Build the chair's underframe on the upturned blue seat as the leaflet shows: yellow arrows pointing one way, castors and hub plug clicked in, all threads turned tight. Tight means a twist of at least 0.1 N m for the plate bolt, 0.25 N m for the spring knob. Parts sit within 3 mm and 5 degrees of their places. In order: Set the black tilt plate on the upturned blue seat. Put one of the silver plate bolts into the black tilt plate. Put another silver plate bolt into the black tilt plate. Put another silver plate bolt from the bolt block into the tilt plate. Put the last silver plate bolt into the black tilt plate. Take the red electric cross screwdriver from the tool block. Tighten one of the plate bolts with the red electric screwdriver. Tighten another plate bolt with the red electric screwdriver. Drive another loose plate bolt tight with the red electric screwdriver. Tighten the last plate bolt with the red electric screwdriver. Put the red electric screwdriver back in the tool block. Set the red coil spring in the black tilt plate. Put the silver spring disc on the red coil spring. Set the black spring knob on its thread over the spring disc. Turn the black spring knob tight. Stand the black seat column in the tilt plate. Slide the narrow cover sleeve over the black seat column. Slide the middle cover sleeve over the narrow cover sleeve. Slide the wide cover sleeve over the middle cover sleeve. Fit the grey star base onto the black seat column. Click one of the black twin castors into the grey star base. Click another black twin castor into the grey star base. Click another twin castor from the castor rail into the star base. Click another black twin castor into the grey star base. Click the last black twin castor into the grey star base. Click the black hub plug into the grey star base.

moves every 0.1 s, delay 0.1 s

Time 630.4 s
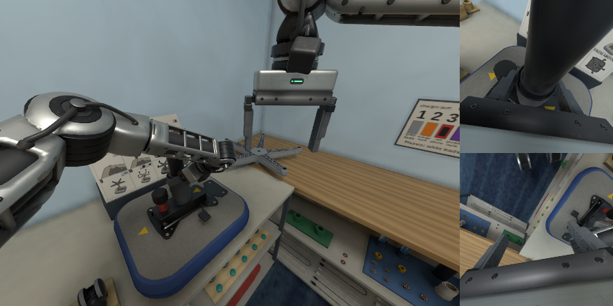C527 R521530311500600500400500503110e582488273 L451581355423557529536500593069e442517299 E502527

L500529499
L500517500
L500507500
hold
hold
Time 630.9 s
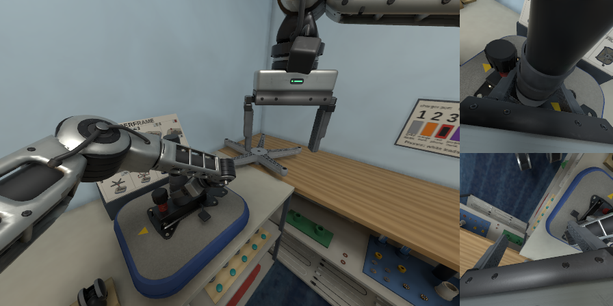C527 R521530311500600500400500503110e582488273 L452592355423556530536500593070e444525300 E502527

L500501500500500500506
hold
hold
hold
L504497498
L511492496
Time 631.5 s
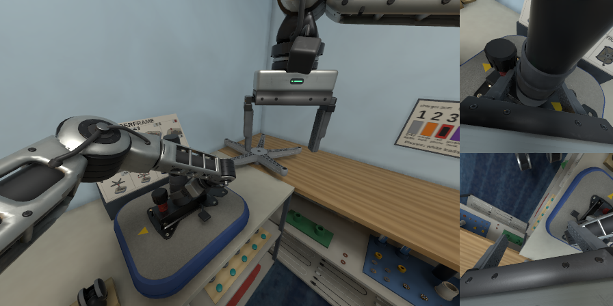C527 R521530311500600500400500503110e582488273 L452592355423556530536500593076e444525300 E502527

L519486493
L524482491
L525481490
L520484492
L513490495
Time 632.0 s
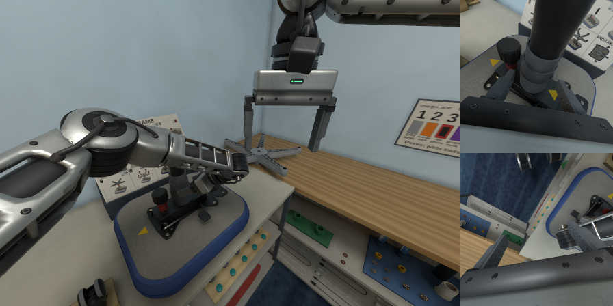C527 R521530311500600500400500503110e582488273 L461584351423556530536500593076e449522300 E502527

hold
L501499500
hold
hold
B500500497
B499500489
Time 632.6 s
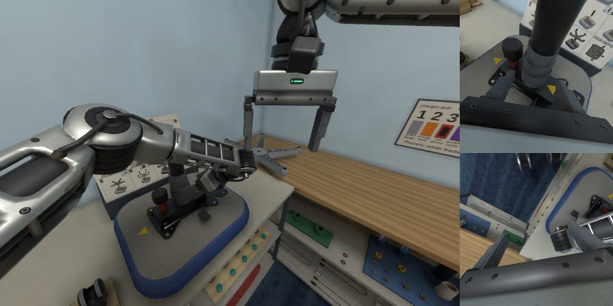C527 R521530311500600500400500503110e582488273 L465582350423556530536500593076e451521299 E502527

B499500477
L501500500 B498500464
R501500500 L502500500 B497500452
B496500443
R501500499 B496500435
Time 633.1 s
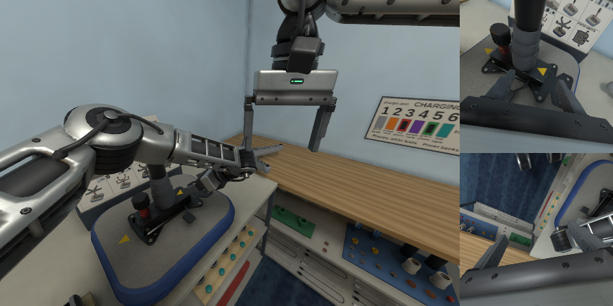C527 R522530311500600500400500503110e582488273 L465582350423557530536500593076e452521299 E502527

B496500429
R501500500 B496501424
L501500500 B495501422
B495500423
B495500425
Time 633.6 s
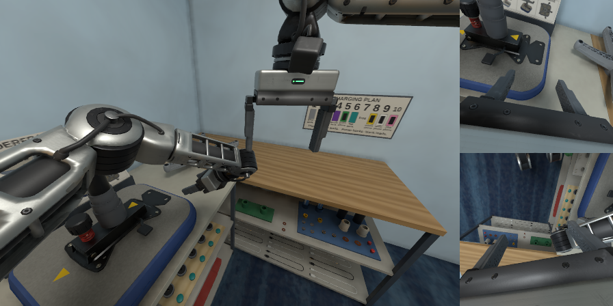C527 R522530311500600500400500503110e582488273 L465582350423556529536500593076e452521299 E502527

B496500429
B496500436
L499500500 B497500444
B497501454
R499500500 B498501465
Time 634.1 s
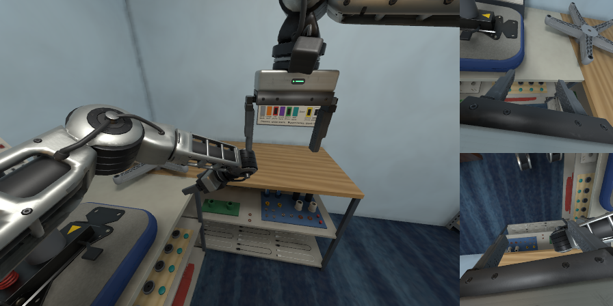C527 R522530311500600500400500503110e582488273 L465582350423556529536500593076e452521299 E502527

L498500500 B499500477
B500500489
R499500501 L499500500 B504500497
L499500500 B514500499
L499501501 B526500497
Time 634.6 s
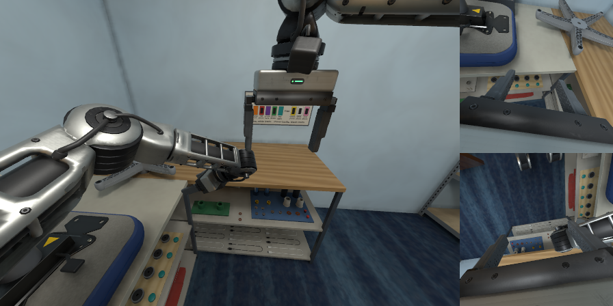C527 R521530311500600500400500503110e582488273 L465582350423556530536500593076e451521299 E502527

B537499495
B547499494
B555500493
B561500492
B564500491
